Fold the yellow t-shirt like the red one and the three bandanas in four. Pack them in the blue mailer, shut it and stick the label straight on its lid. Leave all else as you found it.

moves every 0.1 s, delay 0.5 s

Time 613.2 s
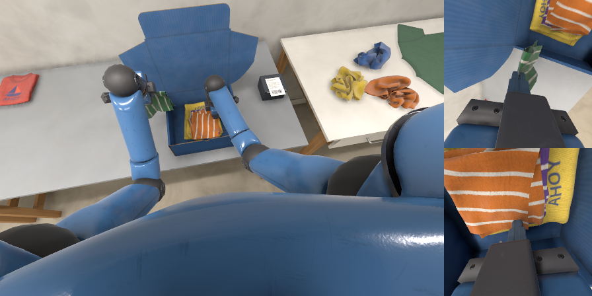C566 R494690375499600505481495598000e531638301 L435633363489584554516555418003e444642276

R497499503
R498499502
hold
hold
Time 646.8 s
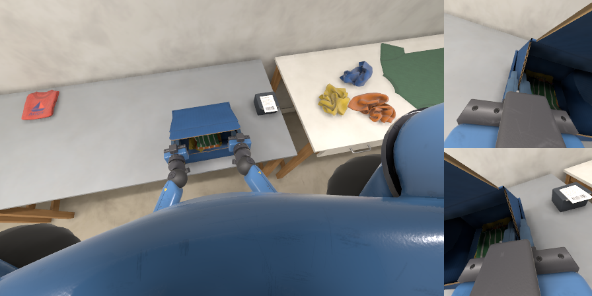C566 R517688360485533593599509513020e564648238 L447688347480532592597491524007e442649217

R501499499
R502498496
R503497492
R504496488
R505495486
R505494486
R505494487
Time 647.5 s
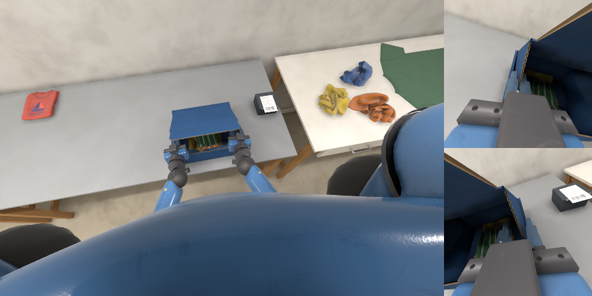C566 R517688360485532593599509513033e564648238 L447688347480532592597491524007e442649217

R505495487
R507496487499500500500
R509496489499500501500
R510498494497500502500
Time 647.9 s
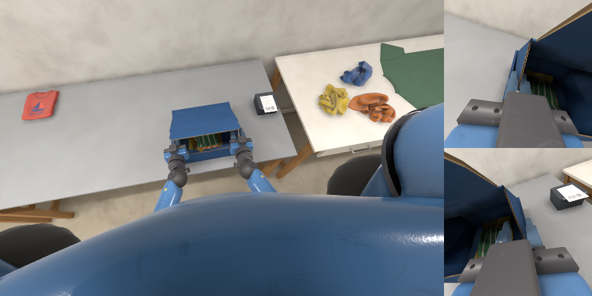C566 R518687355485533593599509513033e567646234 L447688347480532592597491524007e442649217

R510500499495499504500
R511501502495498505500
R512501503496498504500
R512500504496499504500
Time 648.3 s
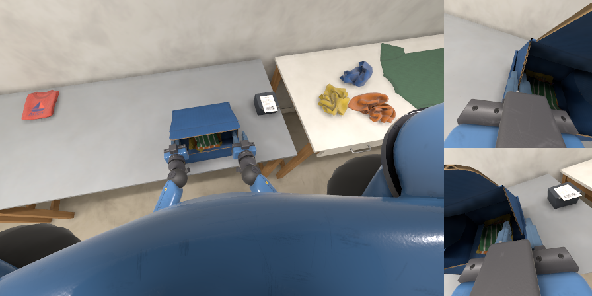C566 R521684349485533593599509513033e571644229 L447688347480532592597491524007e442649217

R511500504497499503500
R508500503498499502500
R509500505496499503500
R512499511494499505500
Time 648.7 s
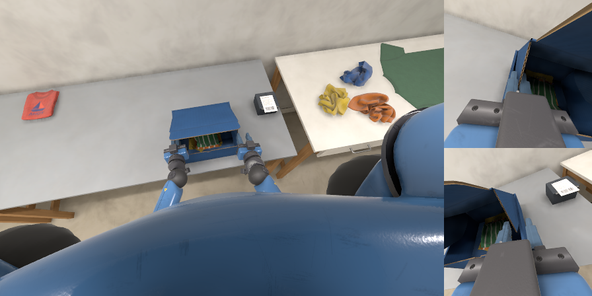C566 R525684347482537591598514513033e567642223 L447688347480532592597491524007e442649217

R513496516493498507500
R514493518492497508500
R513492519491496509500
R510492517490496510500
